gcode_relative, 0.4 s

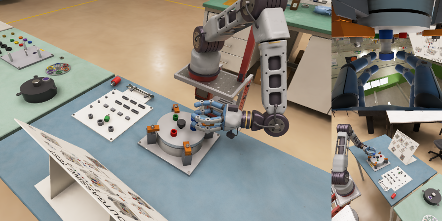R 723 211 144, 37 -92 -11, 93 37 0, 44, tips 18 -30 147, 18 30 147, -18 29 147, -18 -29 147. Base. Camera 1277 475 665, -62 -45 -64, -60 80 2

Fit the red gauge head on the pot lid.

G91 G1 X-5.7 Y-15.4 Z25.9 A1.8 B0.6 C-2.0 S41.4
